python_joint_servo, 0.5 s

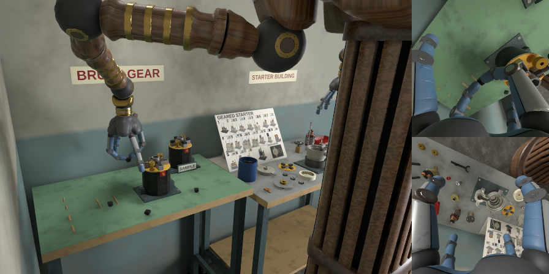R joints 107 64 -77 120 73 -113 -57, 389 -636 1061, 0 0 -100, 44 90 0, 195, tips 0 -110 179, 109 0 179, 0 109 179, -109 0 179. L joints 61 99 -120 103 93 -58 131, 634 418 934, 1 -2 -100, 4 -100 2, 10, tips 0 15 163, 121 0 174, 0 -15 163, -126 0 172. Torso joints 400. Base. Camera -393 791 1373, 77 -56 -31, -58 -81 3
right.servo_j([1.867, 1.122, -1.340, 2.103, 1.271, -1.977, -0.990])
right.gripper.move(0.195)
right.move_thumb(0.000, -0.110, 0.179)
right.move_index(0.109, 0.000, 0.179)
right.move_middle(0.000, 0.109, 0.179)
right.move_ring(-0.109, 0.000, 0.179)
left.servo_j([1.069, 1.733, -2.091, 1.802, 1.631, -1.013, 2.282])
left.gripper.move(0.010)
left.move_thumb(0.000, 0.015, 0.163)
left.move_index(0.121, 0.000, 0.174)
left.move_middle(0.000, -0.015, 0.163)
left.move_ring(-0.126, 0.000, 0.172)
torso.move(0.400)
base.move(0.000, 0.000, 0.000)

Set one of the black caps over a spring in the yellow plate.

right.servo_j([1.866, 1.121, -1.341, 2.103, 1.269, -1.976, -0.989])
left.servo_j([1.038, 1.768, -2.041, 1.964, 1.630, -1.008, 2.367])
left.gripper.move(0.000)
left.move_thumb(0.000, 0.011, 0.160)
left.move_index(0.122, 0.000, 0.174)
left.move_middle(0.000, -0.008, 0.159)
left.move_ring(-0.121, 0.000, 0.174)
